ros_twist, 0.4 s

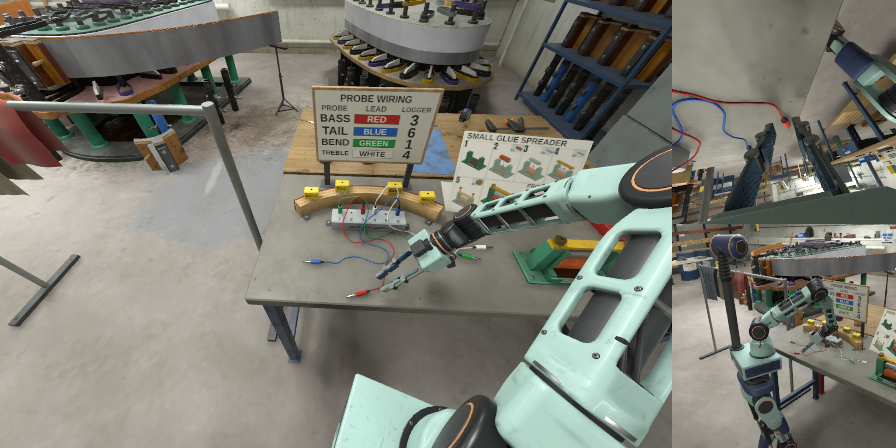R 386 157 57, -38 57 -73, -83 -55 1, 32. Base. Camera -6 163 710, 62 24 -74, 35 -94 0

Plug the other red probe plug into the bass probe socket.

twist: {linear: {x: -0.037, y: 0.057, z: -0.031}, angular: {x: 0.00, y: 0.00, z: 0.06}}
gripper: {position: 0.032}
cmd_vel: {linear: {x: 0.000, y: 0.000}, angular: {z: 0.000}}
